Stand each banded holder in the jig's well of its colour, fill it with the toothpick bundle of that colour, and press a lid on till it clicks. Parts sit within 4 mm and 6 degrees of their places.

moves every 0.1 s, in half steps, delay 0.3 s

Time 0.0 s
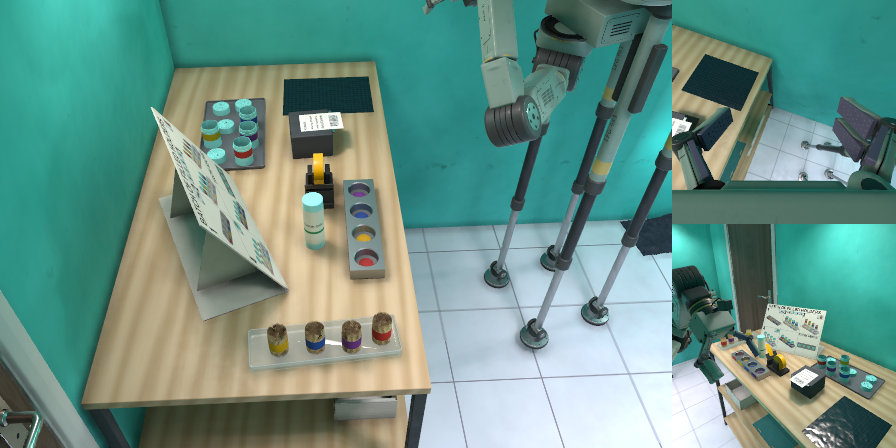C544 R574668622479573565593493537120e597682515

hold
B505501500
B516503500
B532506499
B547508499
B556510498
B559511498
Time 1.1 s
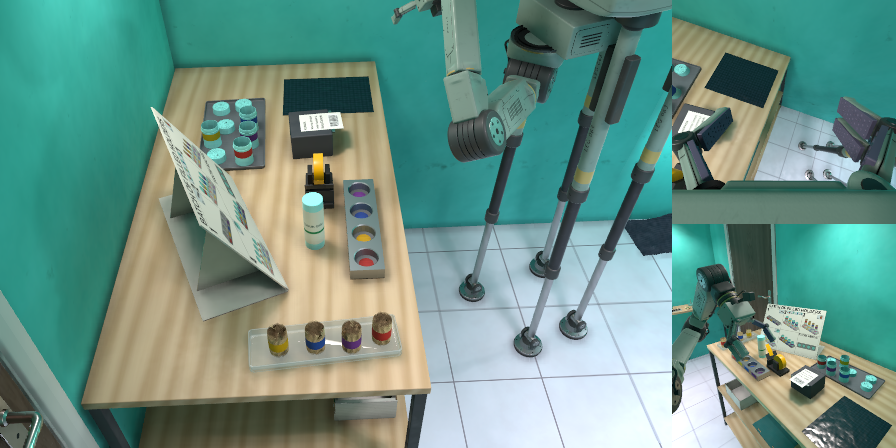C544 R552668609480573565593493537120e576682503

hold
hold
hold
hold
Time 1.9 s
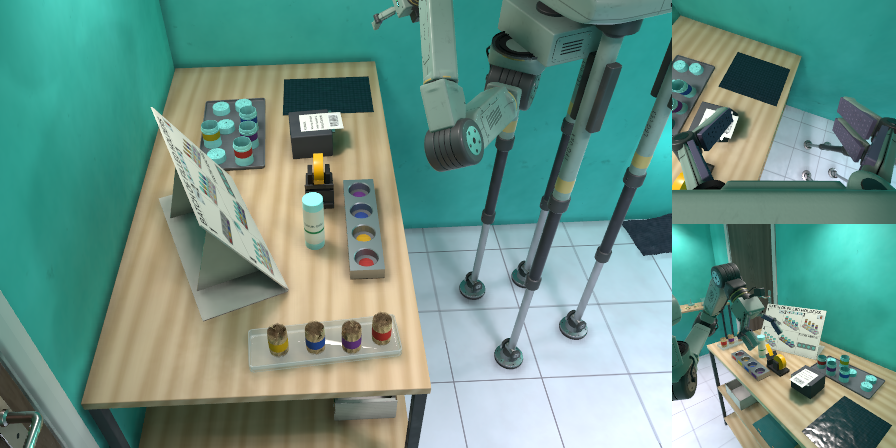C544 R542668602480573565593493537120e563682495

R444522485495494498460
R421532481492492497460
R406540477489490496460
R398544475487488495465
R395544472487486495500
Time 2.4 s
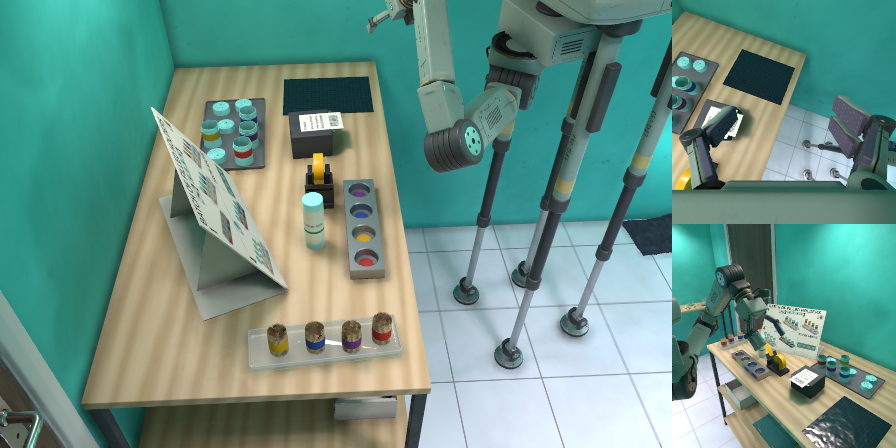C544 R536670601479575563592493539107e563683495

R393544473487486497500
R395542472487486497500
R395542474487488497500e474498520
R395542474487488497500e469498524
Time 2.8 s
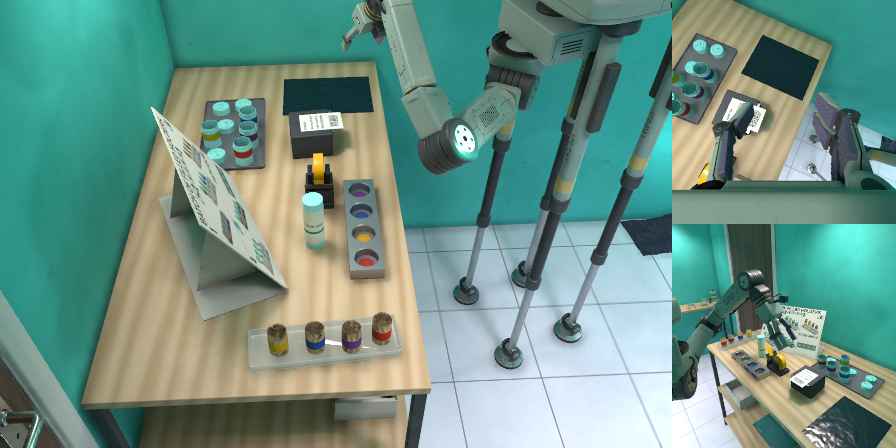C544 R516679595478580555588493546071e560685497

R393544473487486497500e469500524
R393544473487486497500
R395542474487486497500
R395542474487486497500
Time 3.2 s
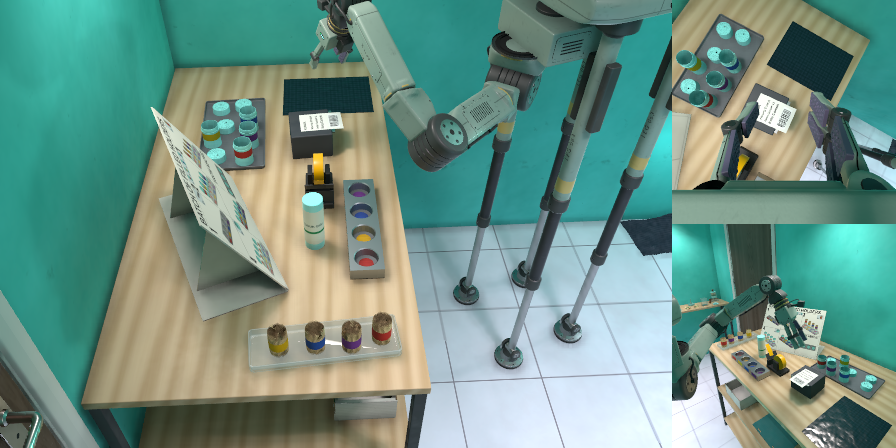C544 R495688590476585547584494554064e555685500

R393542473487486497500
R398542475488488499500
R404544476488488499500
R426546481491490500500
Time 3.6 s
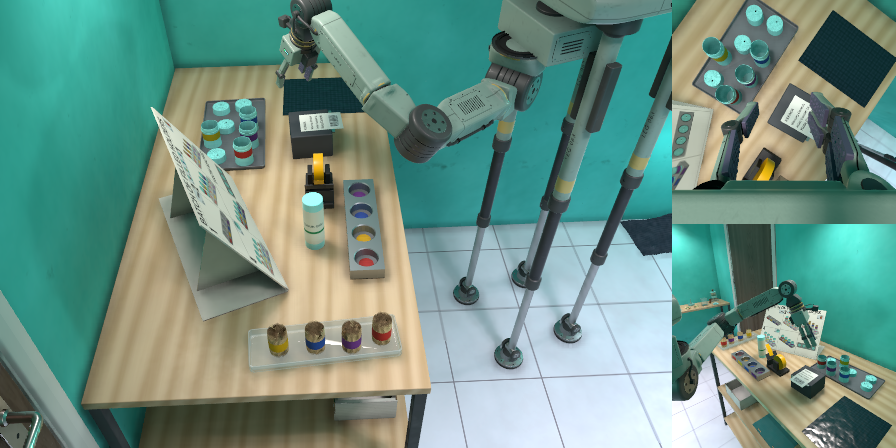C544 R473697584476590537579496562064e548683507

R452546488494494501500
R477542494496496502500
R490534498
R497522499
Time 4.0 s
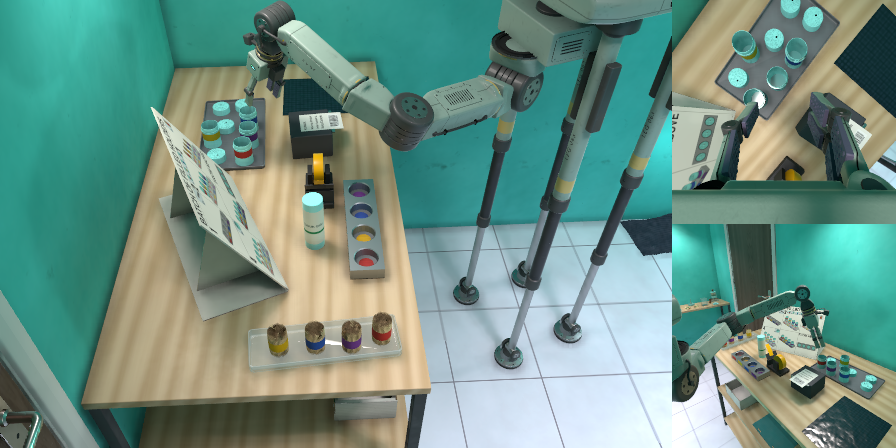C544 R455706578476593529574498567064e540682515

hold
hold
hold
hold
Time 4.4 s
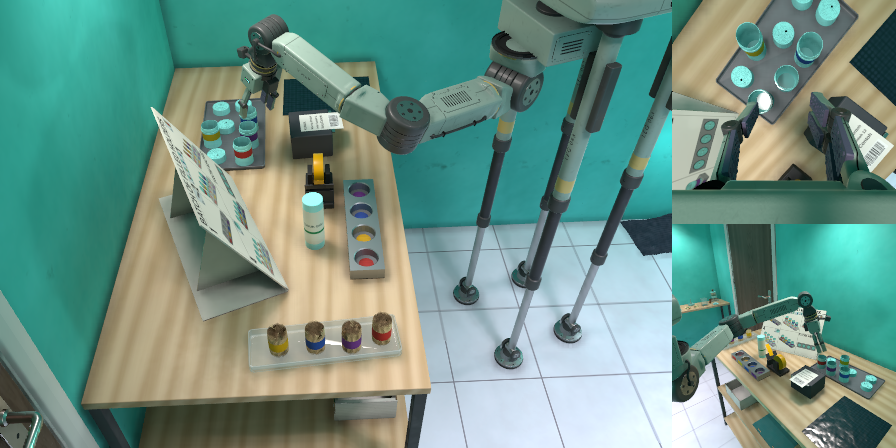C544 R451713577475593527573500569064e539685515

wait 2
R493510508
R485522519
R475542535
R466556544
R463568547
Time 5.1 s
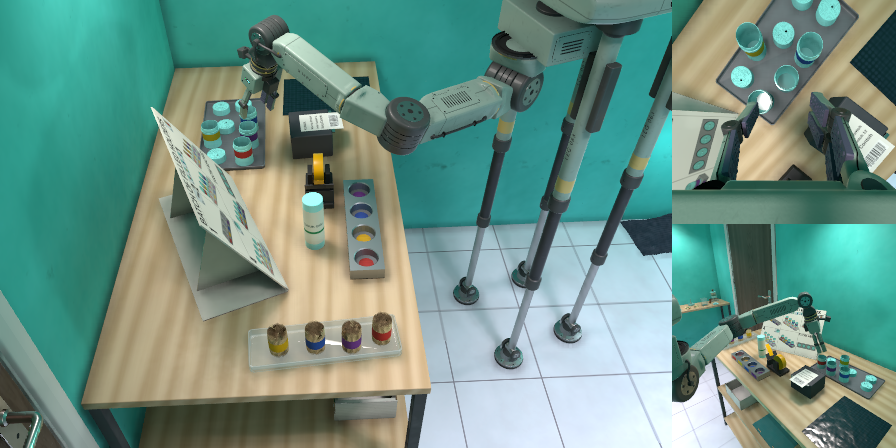C544 R451714578475593527573500569064e539685516

R468570543
R481564525
R492560511
R498548501
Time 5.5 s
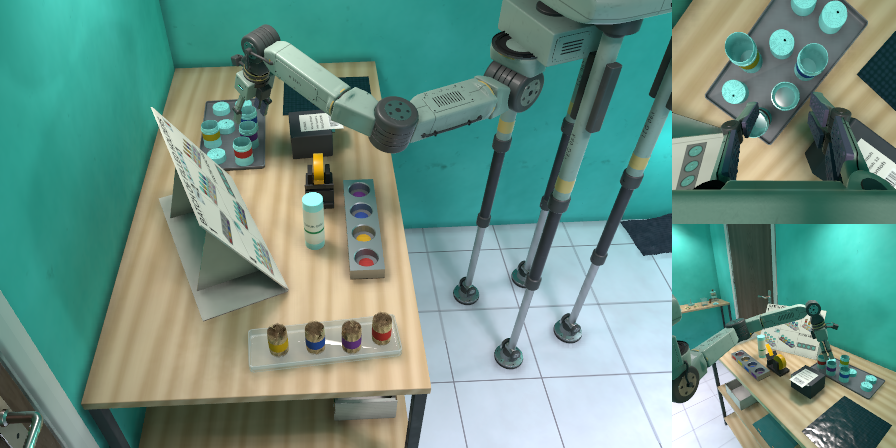C544 R445722585475593527573500569064e534690523

R500534500500500500474e504524498
R500516500
hold
hold
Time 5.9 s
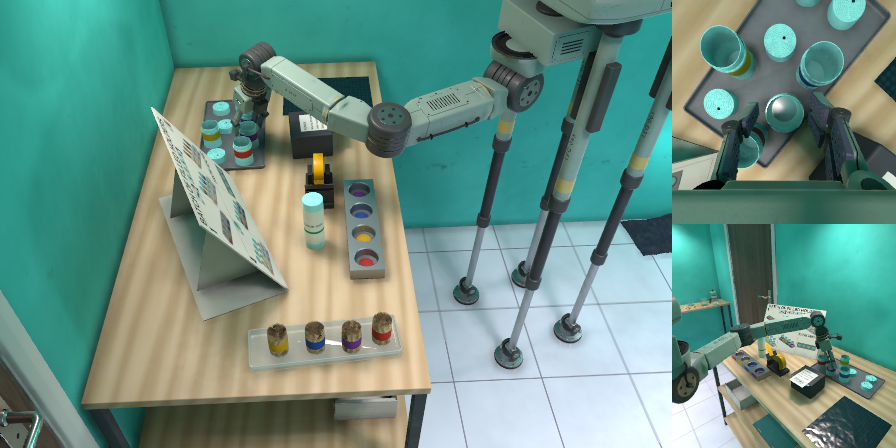C544 R442736589475593527573500569064e532695525

hold
hold
hold
hold
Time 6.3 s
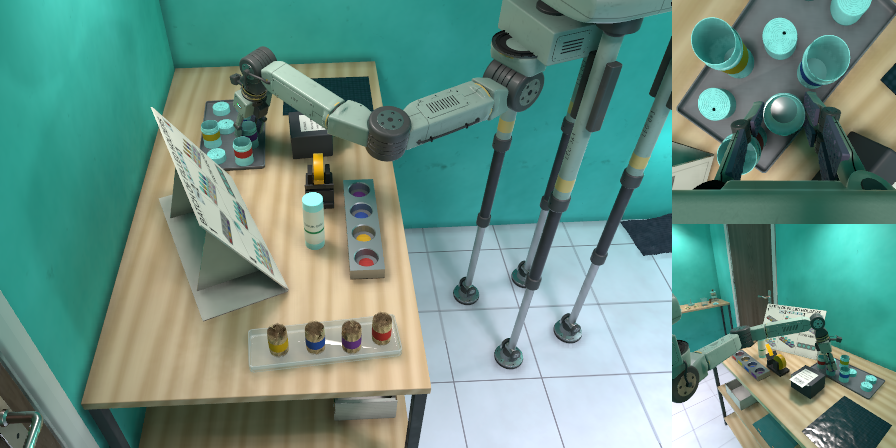C544 R442738589475593527573500569049e532697525

R500486500
R502470499
R504442500
R513420500
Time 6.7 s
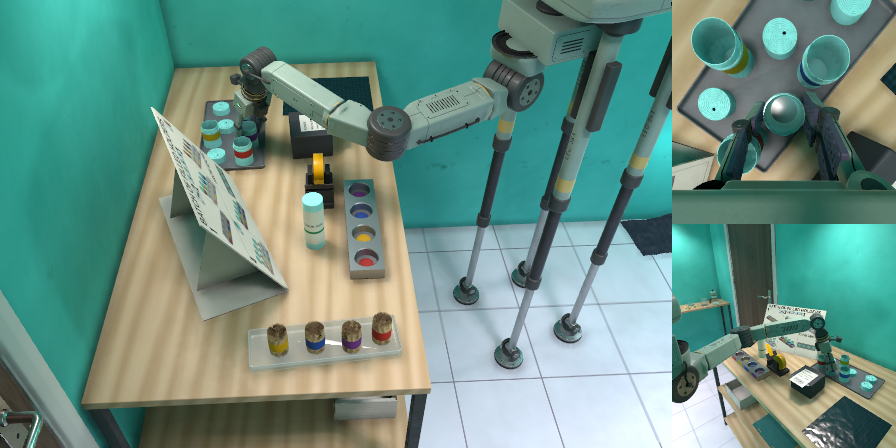C544 R442738589475593527573500569048e532697525

R537412497500492500500
R562420494500484500500
R583440492500478500500
R598460491499474498500
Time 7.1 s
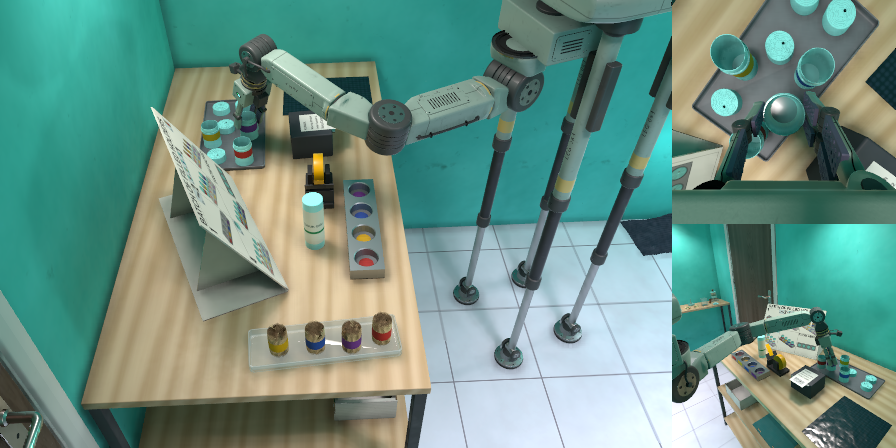C544 R443728589475593527573500569048e532692525

R607474492501472497500
R606476490501472497500e548488447
R606478490501472497500e543490456
R610480488501472497500e545482460
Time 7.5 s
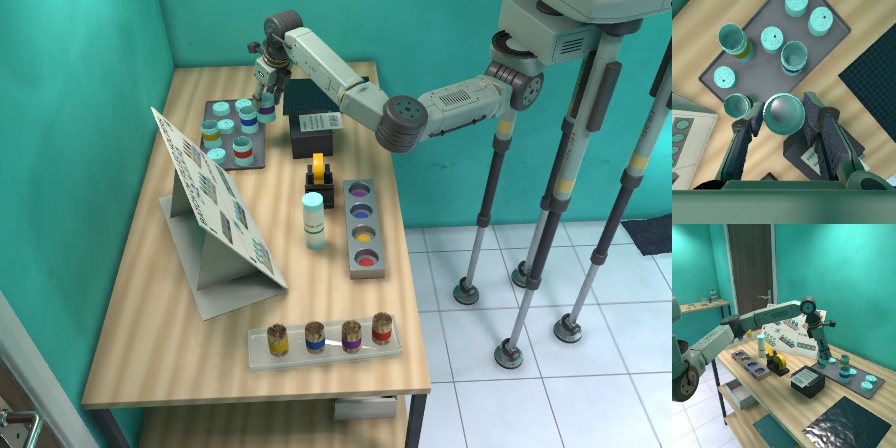C544 R459715588470593522562501578048e540684515

R610480483499472498500e550476457
R607484474499472498500
R600490459501470497500
R592498443501468497500
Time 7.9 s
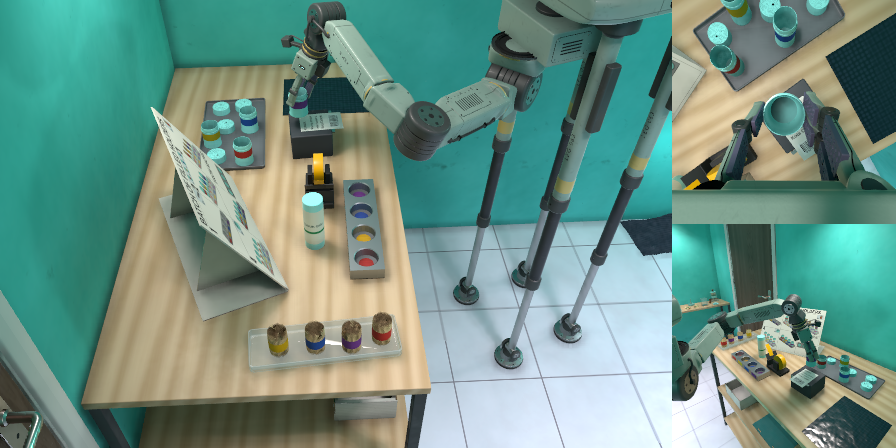C544 R481710587466593517545500589048e549681505

R580506427501470497500
R567512415499470498500
R555522413501470497500
R549532418501472497500e582532462
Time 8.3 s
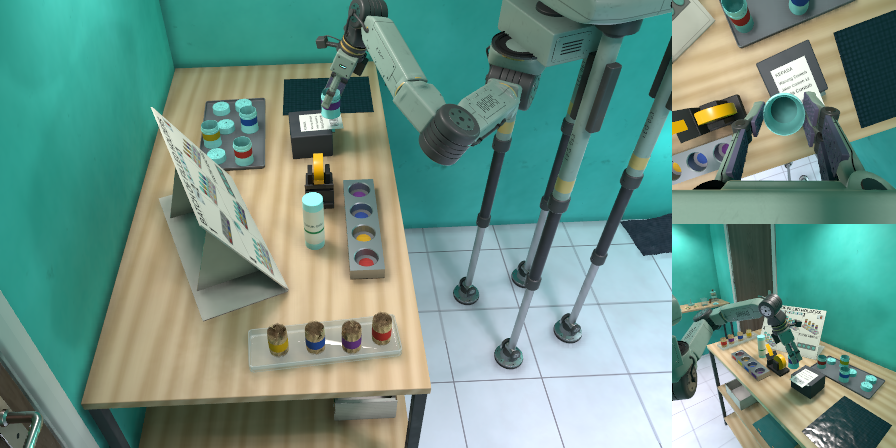C544 R502708579463593510526500597048e563678496

R535542436499480498500
R522546458499488498500
R513550476
R509550487
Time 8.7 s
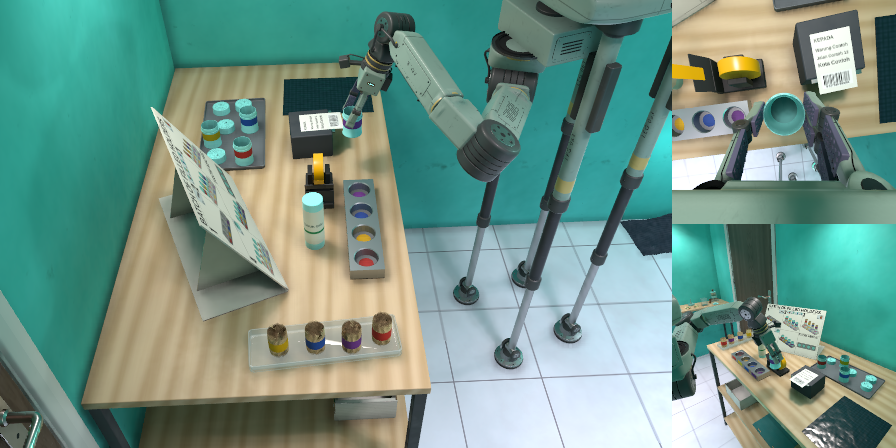C544 R514712563463593503506500600048e581682487

R505544493
R503534496
R499518498
R500506500
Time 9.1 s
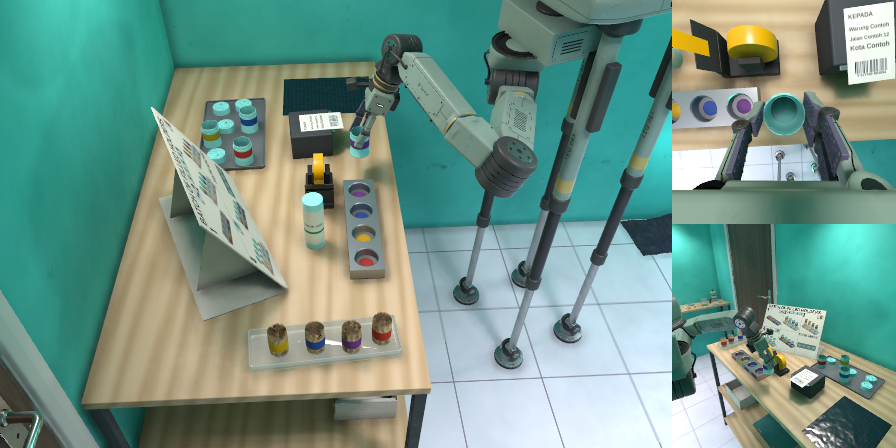C544 R518722557463593500500500600048e589689484

hold
hold
hold
hold
hold
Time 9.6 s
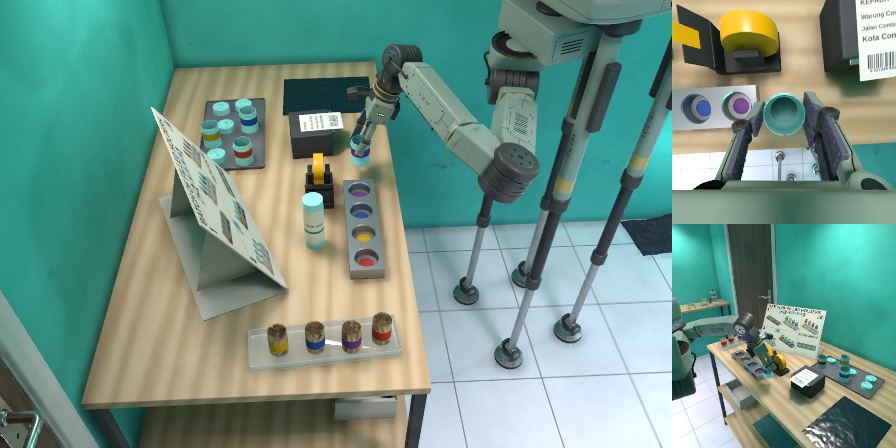C544 R518726556463593500501500600048e590691483

R498500487
R497500470
R495502449
R496502437
R496502428
R496504428
R494508443
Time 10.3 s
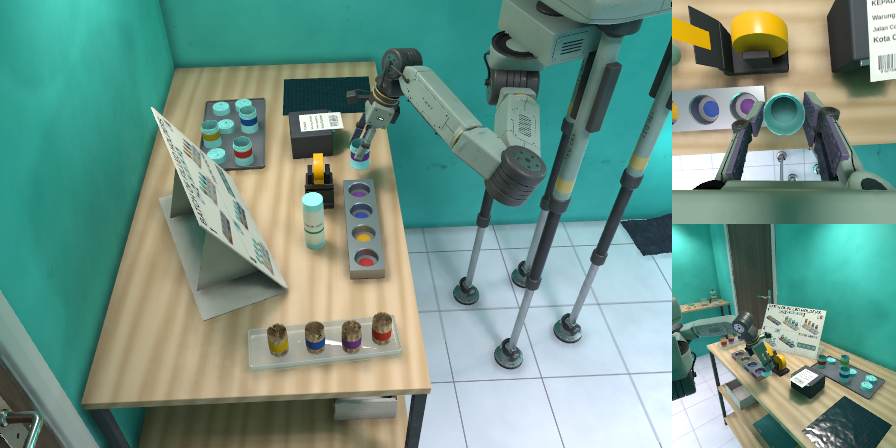C544 R518726551463593501501500600048e595693483

R496514460
R498520479
R500526491e509524500
R499528498
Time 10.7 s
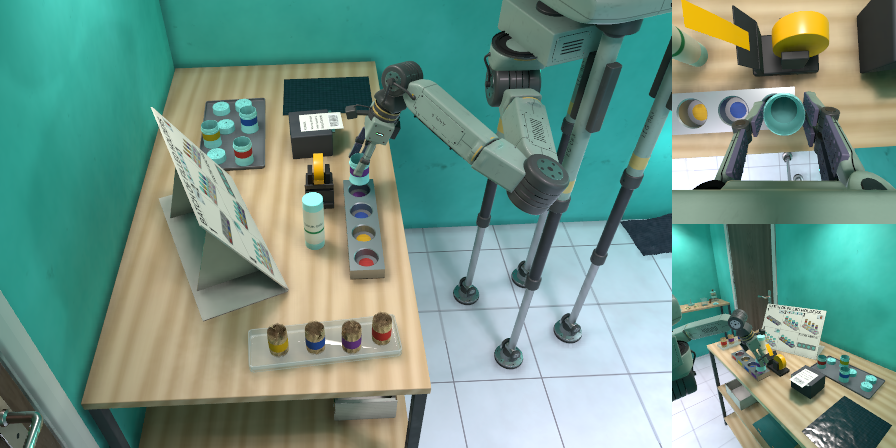C544 R517727537463593501501499600048e606697481

R500530500
R500528500
R498532501
R500518500
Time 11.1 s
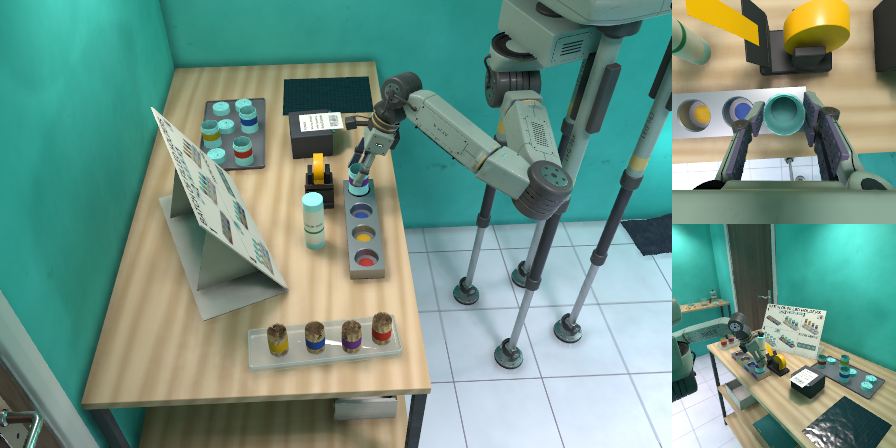C544 R517732534463593500501500600048e608702482

hold
hold
hold
R500500500500500500511
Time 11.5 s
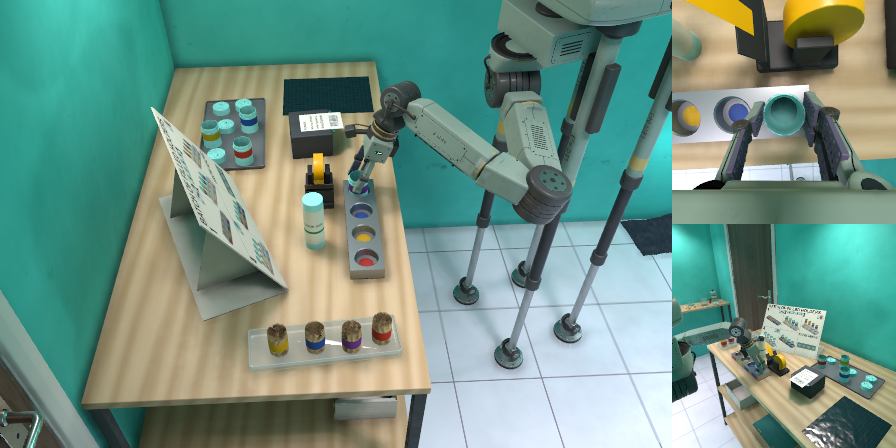C544 R517737534463593500501500600048e609704482

hold
hold
hold
R500498500
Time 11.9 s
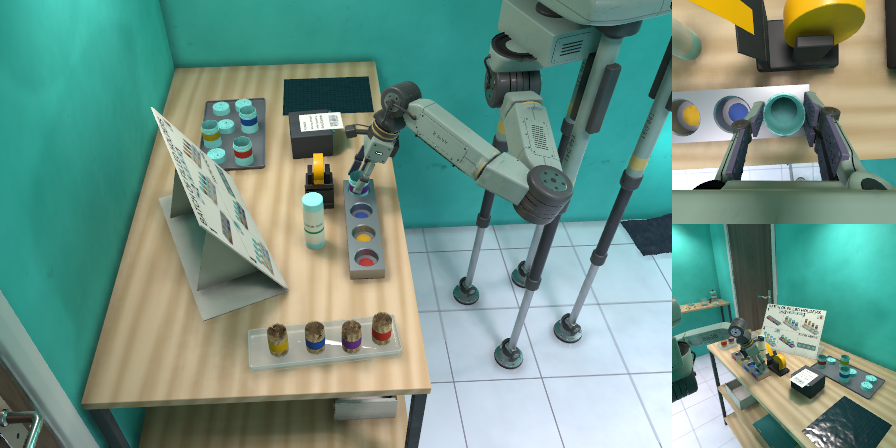C544 R517737534463593500501500600051e609704482

R500486500
R500470500
R500440500
R498416501
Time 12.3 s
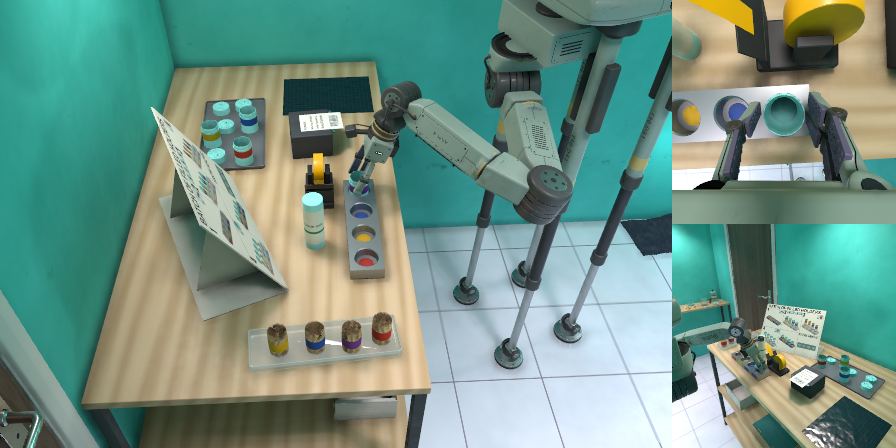C544 R517737534463593500501500600059e609704482

R493400504
R482398509500500500505
R457410521500498500500
R433430535499496503500
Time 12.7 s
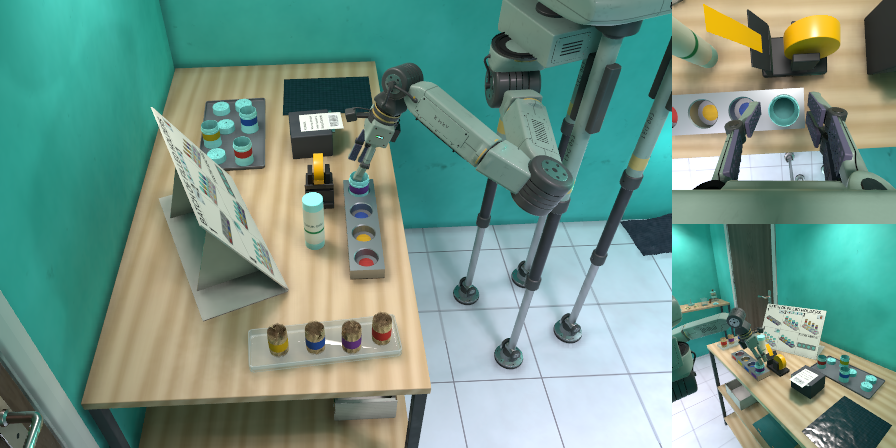C544 R517724534463593500501500600059e607698481

R411460546499496503500
R404484550499496503500
R400500551500496504500e400480536
R399506552500496504500e403490539
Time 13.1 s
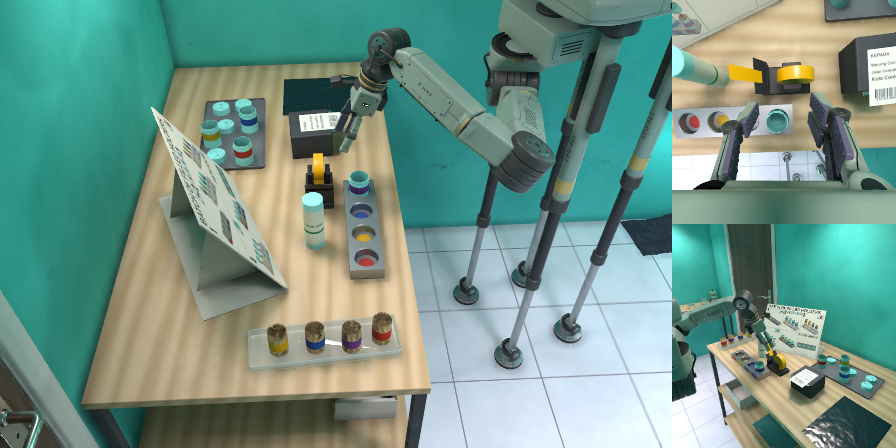C544 R507707539462593499499500600064e595684483

R397512553500496504500
R397516553500496504500
R400522551501496506500
R402526551501496506500
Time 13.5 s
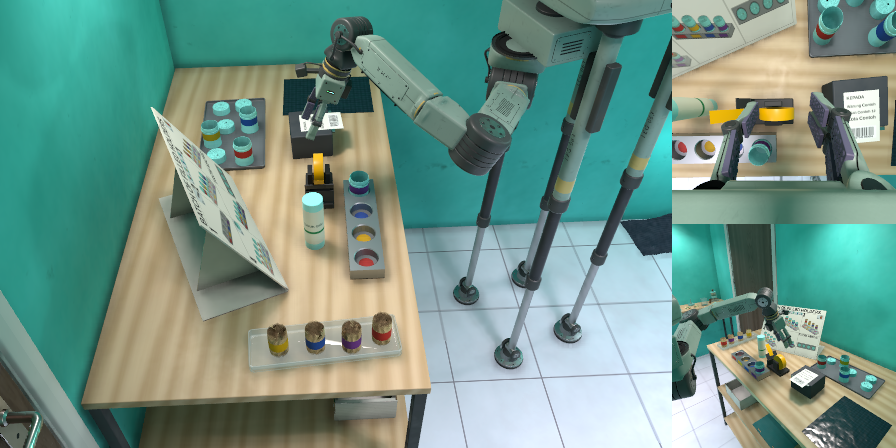C544 R486706549461592498496500600064e575678490

R402534551498496505500
R402536551498496505500
R403538548498496505500
R407540546501496506500
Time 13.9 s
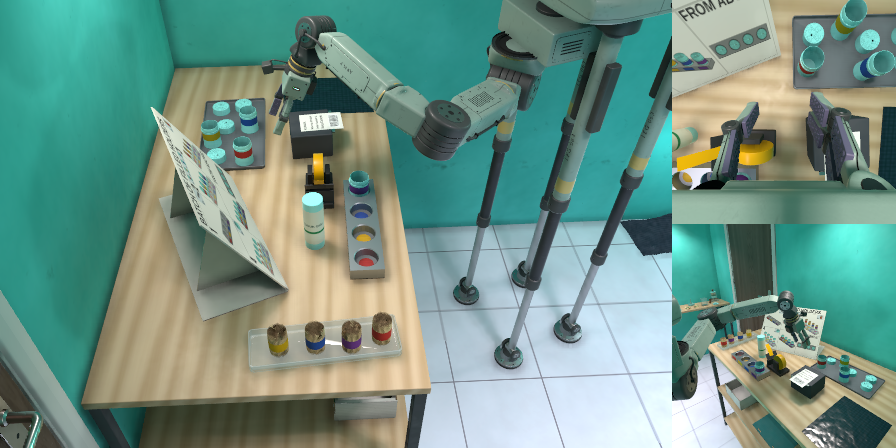C544 R465711559459591498493500600064e557677500

R425544537
R446546527500498504500
R470542512
R489536505
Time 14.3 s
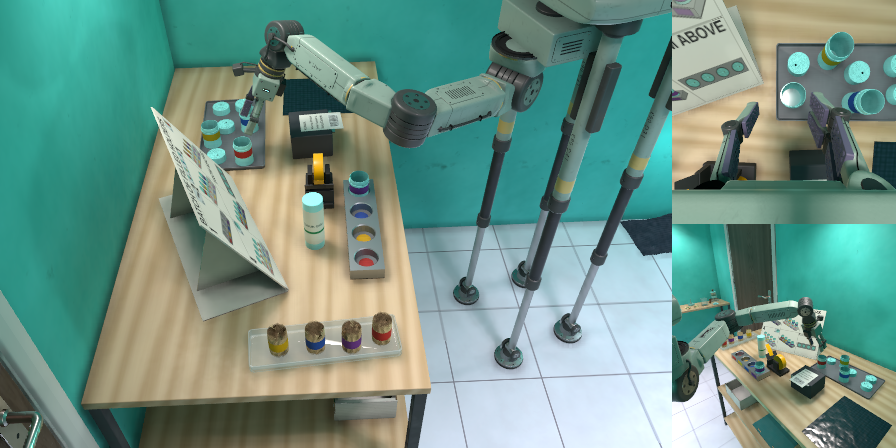C544 R448717568458591496491500600064e542679513

R498524501
R500510500
hold
hold
